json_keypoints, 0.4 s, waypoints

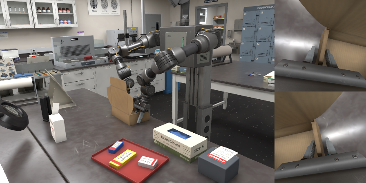R 524 -154 25, 45 2 -89, 4 -100 0, 34. L 514 73 24, 44 1 -90, 4 -100 0, 34. Base. Camera 1174 1160 582, -50 -82 -28, -84 53 -4
{"right": {"points": [469.9, -156.6, 131.7, 523.0, -127.2, 24.7, 525.3, -181.5, 24.7]}, "left": {"points": [461.0, 71.8, 131.6, 515.4, 46.3, 24.2, 513.3, 100.6, 24.0]}, "base": [0.0, 0.0, 0.000]}

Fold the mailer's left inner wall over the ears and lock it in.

{"right": {"points": [462.5, -157.6, 143.9, 517.5, -128.5, 37.7, 519.9, -182.7, 38.0]}, "left": {"points": [453.3, 71.2, 143.5, 510.5, 46.1, 37.5, 508.2, 100.4, 37.3]}}
